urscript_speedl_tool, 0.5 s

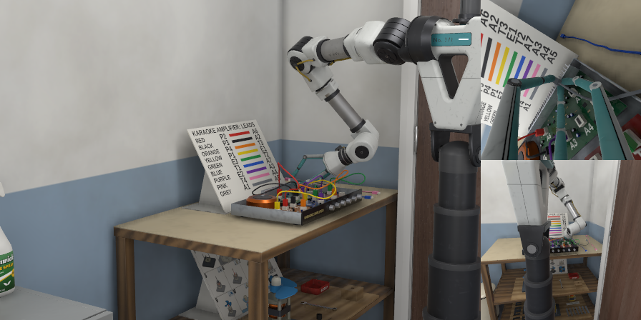R 197 444 2470, -73 48 49, 40 88 -27, 10, tips 0 -21 200, 5 4 200, -6 3 200. Base. Camera 1345, 0 15 99, 100 0 0

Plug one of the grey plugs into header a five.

speedl(in_tool([0.000, -0.039, -0.026, 0.00, 0.00, 0.00]), a=5)
rq_move(247)
set_thumb([0.000, 0.025, -0.008])
set_index([-0.023, -0.013, -0.012])
set_middle([0.021, -0.014, -0.011])
set_base([0.000, 0.000, 0.000])
